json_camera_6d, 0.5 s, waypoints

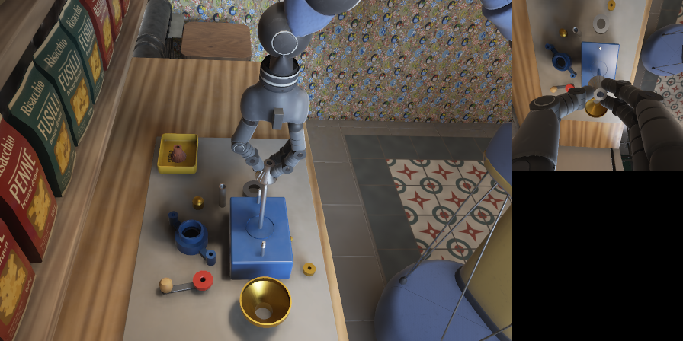R 20 -15 792, -8 69 72, 100 1 9, 9, tips 0 -16 176, 15 15 178, -15 15 178. Camera 843, 7 -69 -72
{"arm": {"position": [0.020, -0.015, 0.792], "rotation": [-0.054, -0.722, 0.690, 0.996, 0.015, 0.093], "gripper": 0.009, "thumb": [0.000, -0.016, 0.176], "index": [0.015, 0.015, 0.178], "middle": [-0.015, 0.015, 0.178]}}

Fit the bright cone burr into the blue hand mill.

{"arm": {"position": [0.019, -0.008, 0.798], "rotation": [-0.054, -0.723, 0.689, 0.998, -0.024, 0.054], "gripper": 0.000, "thumb": [0.000, -0.005, 0.171], "index": [0.015, 0.006, 0.174], "middle": [-0.015, 0.006, 0.174]}}
